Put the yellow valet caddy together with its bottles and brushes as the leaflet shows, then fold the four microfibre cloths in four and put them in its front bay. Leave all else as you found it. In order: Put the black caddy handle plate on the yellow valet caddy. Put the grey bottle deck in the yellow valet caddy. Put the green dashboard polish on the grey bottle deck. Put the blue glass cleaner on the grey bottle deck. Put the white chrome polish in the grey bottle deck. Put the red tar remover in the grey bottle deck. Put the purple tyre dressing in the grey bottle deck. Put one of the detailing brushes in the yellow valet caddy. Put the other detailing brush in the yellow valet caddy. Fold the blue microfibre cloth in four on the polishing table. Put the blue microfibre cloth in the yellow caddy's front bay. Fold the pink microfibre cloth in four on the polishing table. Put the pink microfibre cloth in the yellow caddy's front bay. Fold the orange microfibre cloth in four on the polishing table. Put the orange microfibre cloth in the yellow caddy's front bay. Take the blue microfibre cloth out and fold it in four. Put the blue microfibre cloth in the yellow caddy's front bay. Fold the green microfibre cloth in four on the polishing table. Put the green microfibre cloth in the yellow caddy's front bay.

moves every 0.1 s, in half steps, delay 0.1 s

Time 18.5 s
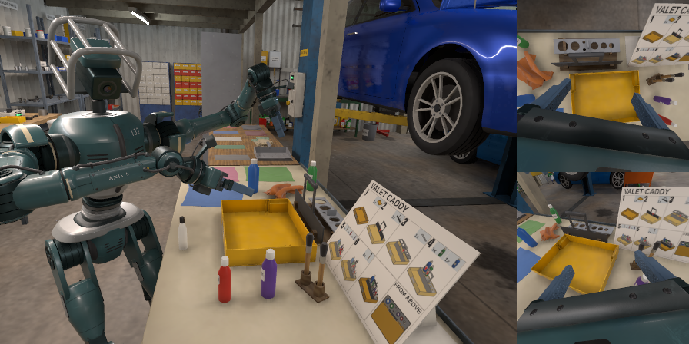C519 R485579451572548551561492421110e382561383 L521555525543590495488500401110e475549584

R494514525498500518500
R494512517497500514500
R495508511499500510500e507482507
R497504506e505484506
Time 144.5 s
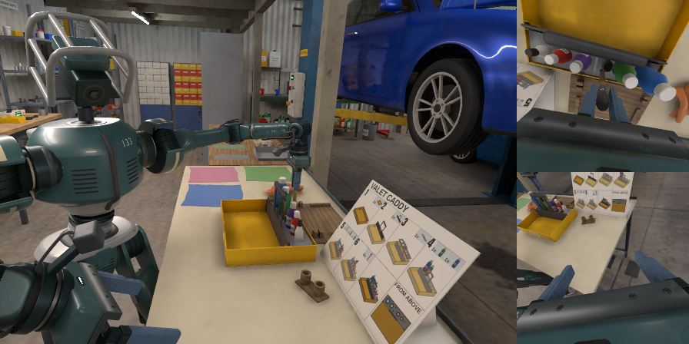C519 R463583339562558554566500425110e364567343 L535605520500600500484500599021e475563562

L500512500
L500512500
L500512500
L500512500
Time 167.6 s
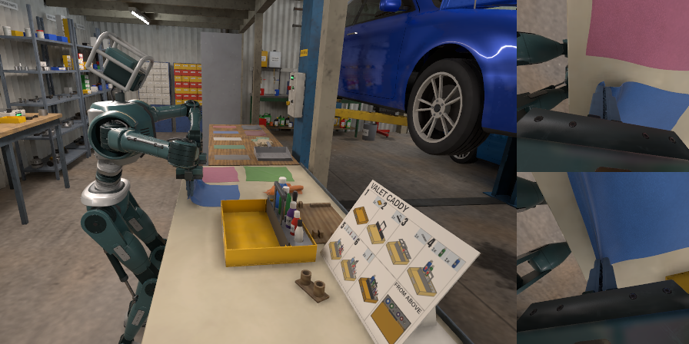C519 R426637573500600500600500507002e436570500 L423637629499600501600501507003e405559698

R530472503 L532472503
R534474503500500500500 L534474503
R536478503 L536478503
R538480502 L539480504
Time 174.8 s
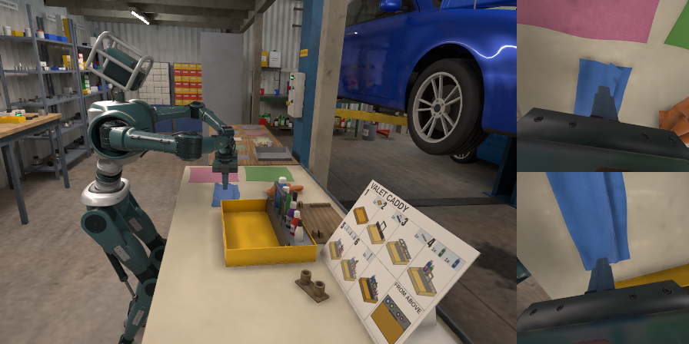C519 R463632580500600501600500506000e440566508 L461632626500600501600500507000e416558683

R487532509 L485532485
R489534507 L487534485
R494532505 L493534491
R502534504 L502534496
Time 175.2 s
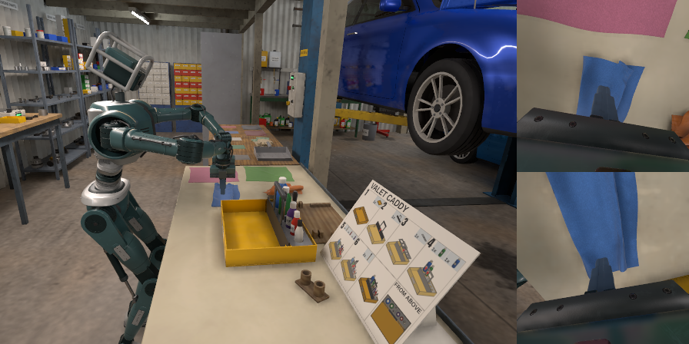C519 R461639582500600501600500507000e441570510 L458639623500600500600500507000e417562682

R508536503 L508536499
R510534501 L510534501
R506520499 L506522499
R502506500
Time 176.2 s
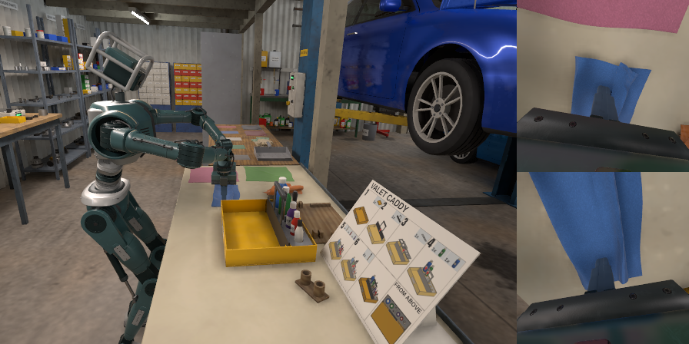C519 R462646582500600501600500506000e441574512 L460646623500600500600500507000e418567680

hold
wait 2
R508500501498500500500 L508500499
R518500500 L516500500
R522500502 L520500500
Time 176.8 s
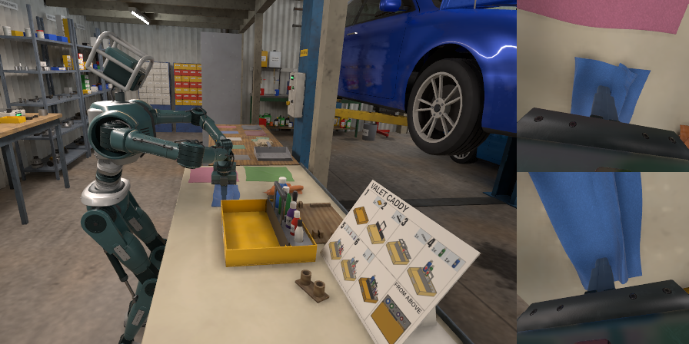C519 R463646582500600500600500506000e441574512 L460646624500600500600500507000e418567680

R522500502 L520500500
R520502502e503496510 L522500500
R522502500e503494508 L522500502
R522500502 L522500502
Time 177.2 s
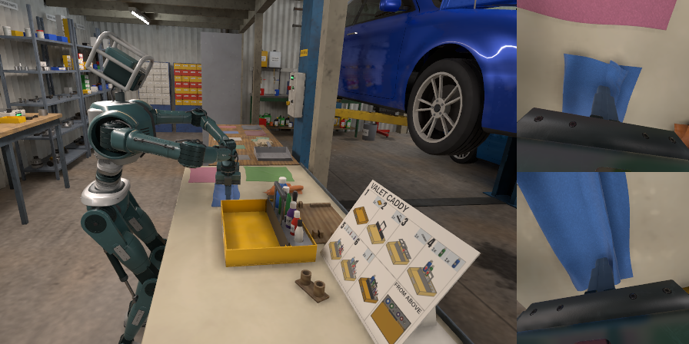C519 R467647582500600500600500506000e441574514 L465646624500600500600500507000e419567678

R522498502 L522500502
R522498502 L522500500
R522500502 L520500502
R520500502 L520500502
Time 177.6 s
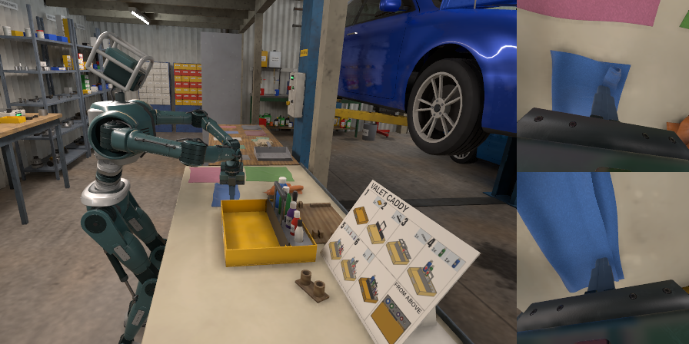C519 R472646583500600500600500507000e442574516 L469646624500600500600500507000e420568675

R520500502 L522500502
R522500500 L522500502
R522500500 L520500502
R522500502 L520500502
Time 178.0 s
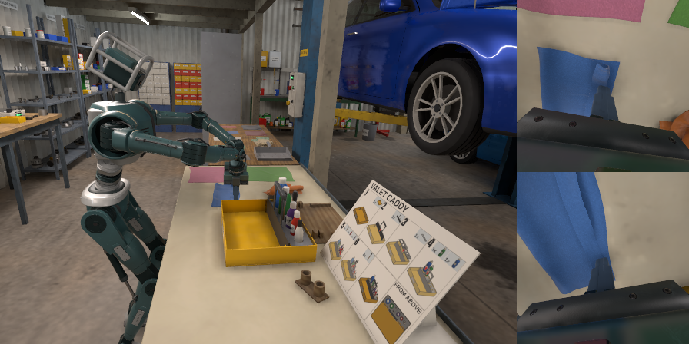C519 R476647583500600500600500507000e442574518 L474646624500600500600500507000e421569672

R520500502 L522500500
R520500502 L522500502
R520500502 L522500502
R522500502 L520500502
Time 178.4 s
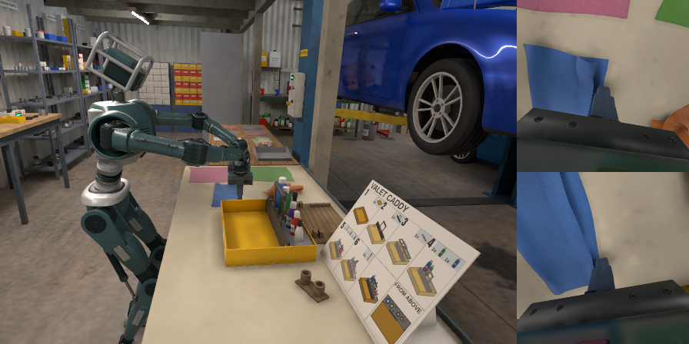C519 R481647583500600500600500507000e443575521 L478646625500600500600500507000e422571669

R522498502 L520498502
R518486502 L518486500
R510470501 L512470499
R498448498e503468494 L498450500
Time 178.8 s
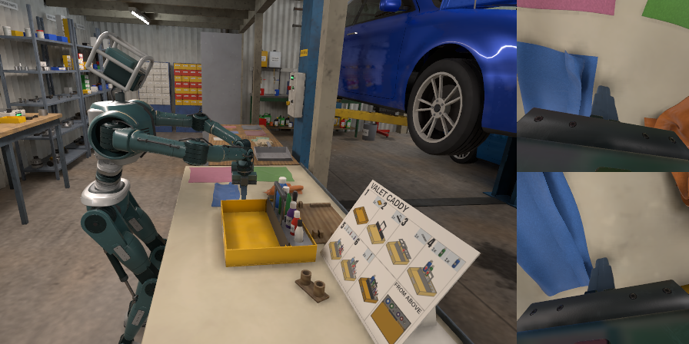C519 R485646584500600500600500507000e443575523 L482646625500600500600500507000e423571666

R482434498 L482434500
R468424499 L468422499
R456420498 L457420496e485444538
R447426497500500502500 L449426497e481442538
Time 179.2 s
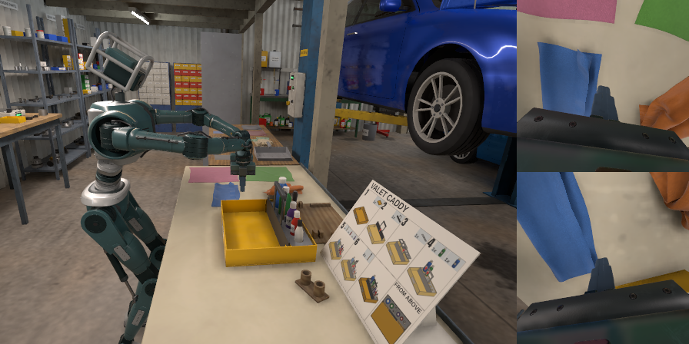C519 R482633583500600500600500507000e443568520 L479633625500600500600500507000e421564670

R445438495 L445438497
R464464497 L464464497
L486488499
L500502500
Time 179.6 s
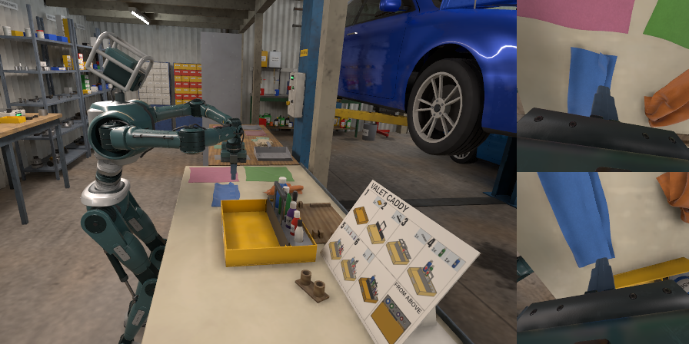C519 R472620583500600500600500507000e442562514 L470620624501600500600499507000e418554677

hold
hold
hold
hold
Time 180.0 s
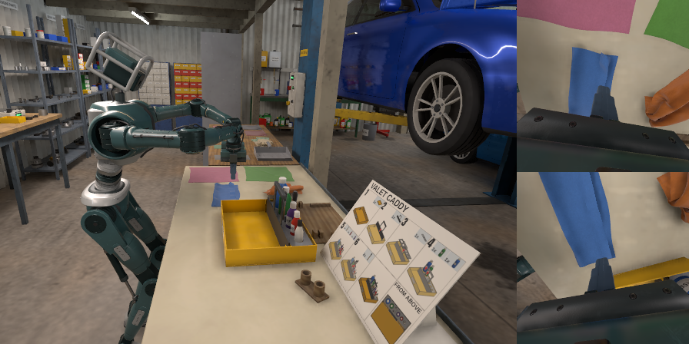C519 R472620583500600500600500507000e442562514 L470620624500600500600500507000e418554677

hold
hold
L502500498
hold
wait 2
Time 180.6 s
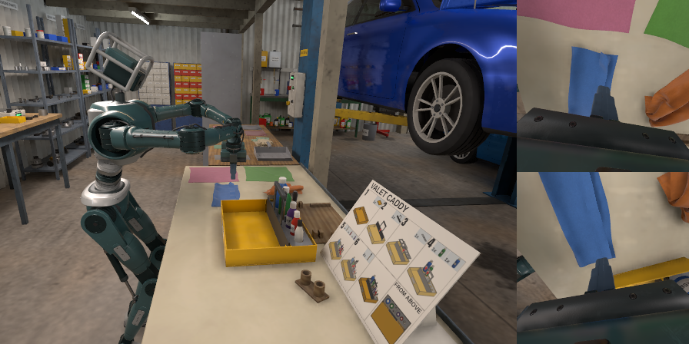C519 R472620583500600500600500507000e442562514 L470620624500600500600500507000e418554677

R498520500 L496520500
R496540500 L494540501
R496552500 L492552503
R498550500 L494550503
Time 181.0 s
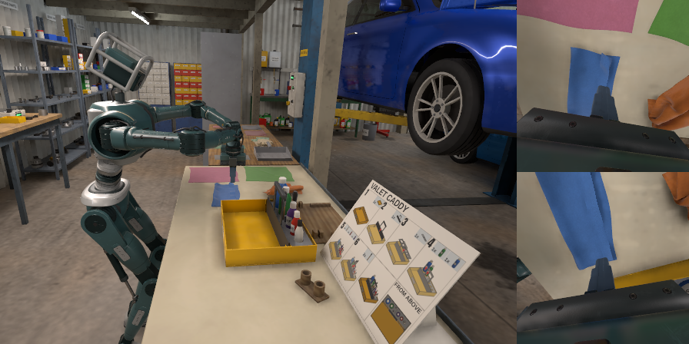C519 R472626583500600500600501506000e442564514 L469626624500600500600500507000e418556677

R496548500e500516502 L494550501
R496550500500498500500 L494548501
R496548500 L492548501
R496550500 L492550501
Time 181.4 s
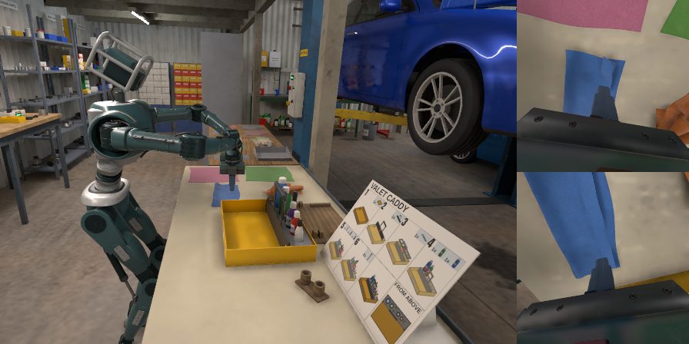C519 R471636583499600500600501507000e442568515 L468636624500600500600500507000e419561677

R496550500500500498500 L492550503
R498546500 L494546503
R498528500 L496528500
hold
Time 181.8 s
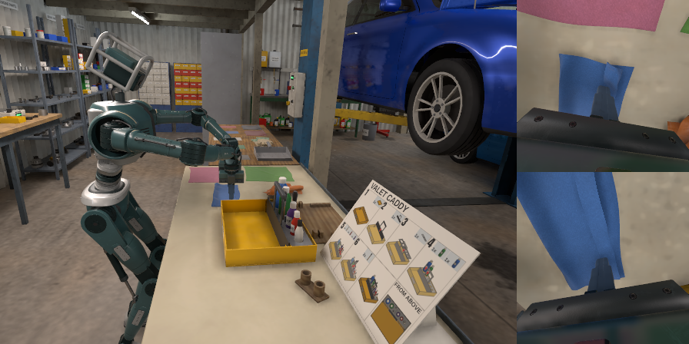C519 R470646583500600500600500507000e442573515 L466646625500600500600500507000e419566677

hold
L500500500
R500500500
hold
R500502500 L500502500
R500504500
L500504500
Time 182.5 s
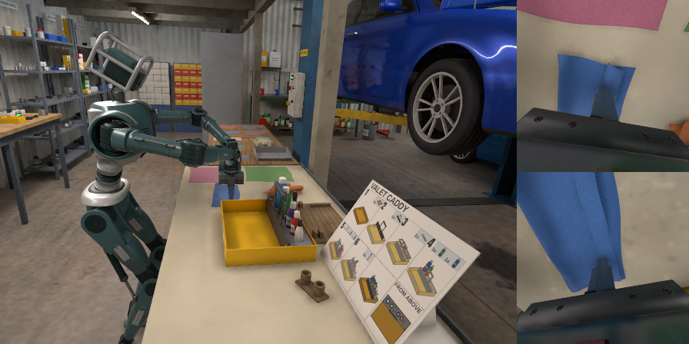C519 R470646583500600500600500507000e442574516 L466646624500600500600500507000e419567677

R500502502
R500502500 L500504500
R500504500
L500504500
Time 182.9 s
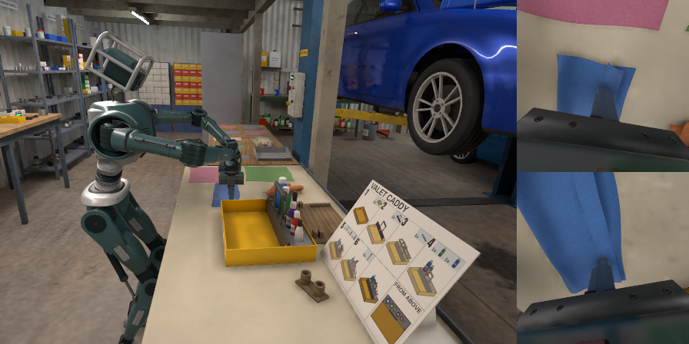C519 R470647583500600500600500507000e442574516 L466647624500600500600500507000e419568677

hold
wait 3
R502502500 L502502500
R508502501 L508502501
R514502501 L514502501500500502500
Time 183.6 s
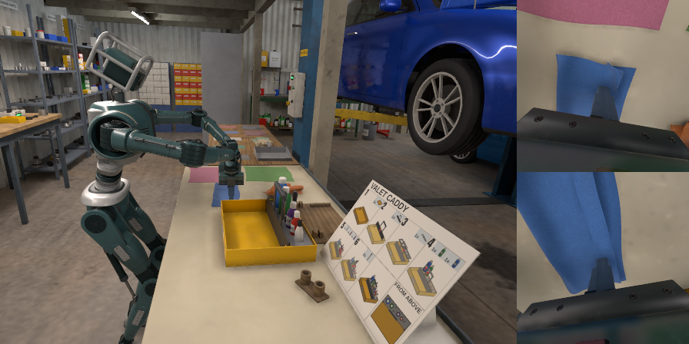C519 R470647583500600500600500507000e442575516 L466647624500600500600500507000e419568677

R516502500502502500500 L516502500
R514504501 L514504501
R514504501 L514502501
R514502503 L514502503
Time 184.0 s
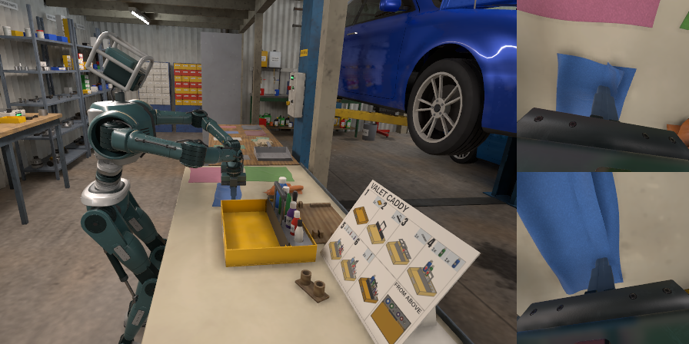C519 R473648583500600501600500507000e442575517 L469647625499600500600501507000e420568675

R516502500 L516504500
R512504501 L512502501
hold
R502502500 L502504502
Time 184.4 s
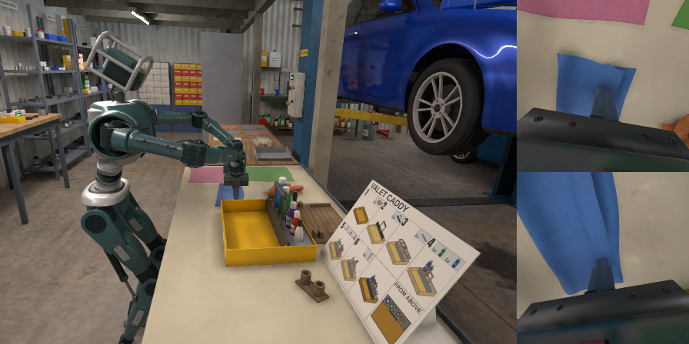C519 R476648584500600501600500507000e442575518 L472647625499600500600501507000e420569673

hold
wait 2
R500492500498500500500 L500496500
R500484500 L500488500500500498500
R500484502 L502488500
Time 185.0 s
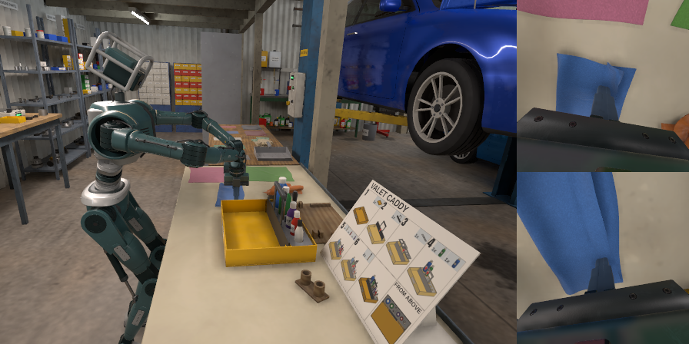C519 R476647583500600500600500507000e442575518 L472647625499600500600501507000e420569673

R500490500 L500490500
L500496500
hold
hold
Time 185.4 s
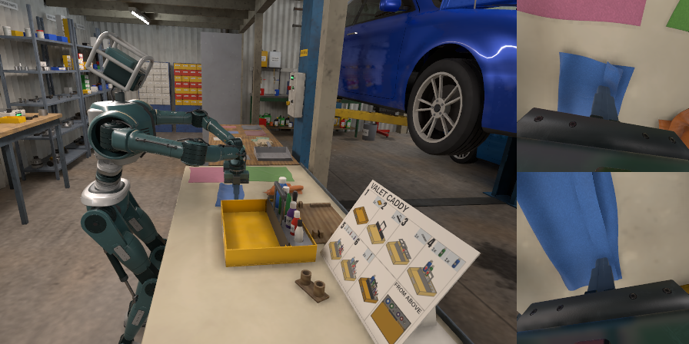C519 R476645583500600500600500507000e443574518 L472645625500600500600500507000e420568674

hold
hold
R490500499500498498516 L486500497500500498516
R480502498501498494500 L474502496501500494500
R482506498 L480504498
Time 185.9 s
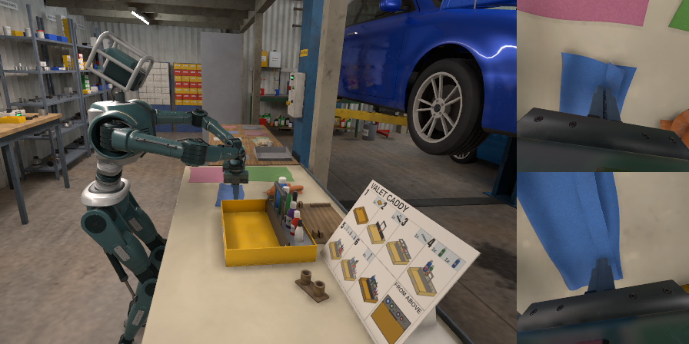C519 R475645583501600500600499507000e442574518 L470645625501600500600499507008e420568675

R492510499 L494508499
R500510500 L500508500
hold
hold
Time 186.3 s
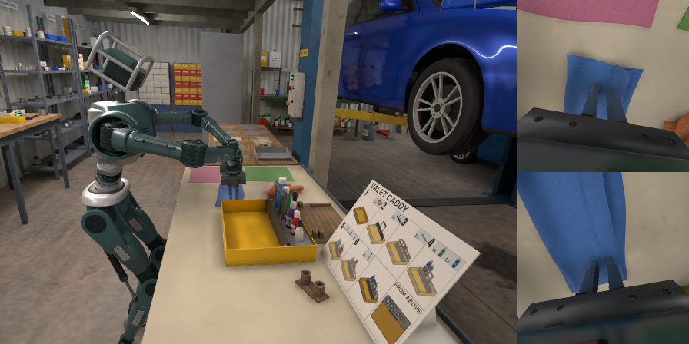C519 R473647583503600500600497507016e442575516 L469646624503600500600497507016e419567676

hold
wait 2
R500502500 L500502500
R500506500 L500506500
R500508500 L500510500
